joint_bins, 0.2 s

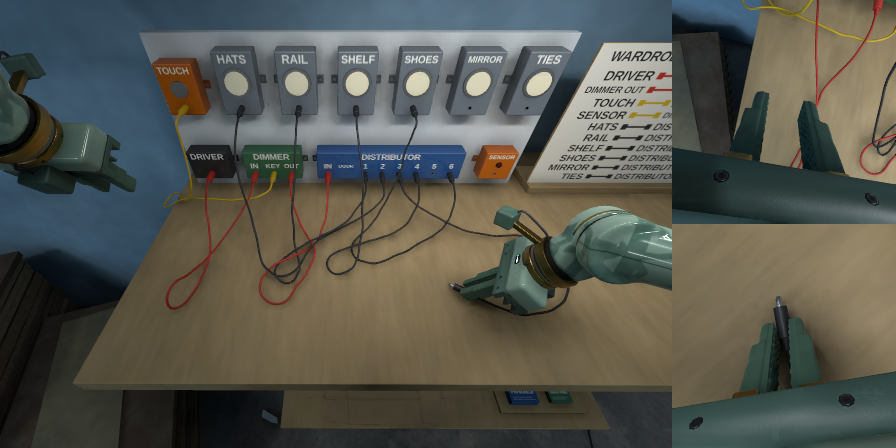R joints 75 70 -85 121 95 -58 4, 447 -231 22, 26 44 -86, 87 -50 1, 10. L joints 138 67 -122 122 102 -81 79, 507 319 203, 52 1 -85, 0 -100 -1, 27. Torso joints 310. Base. Head 0 45. Camera 158 0 468, 71 0 -71, 0 -100 0

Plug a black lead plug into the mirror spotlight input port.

139 131 133 134 141 114 137 1 128 128 128 128 128 128 128 61 128 128 128 128 128 128
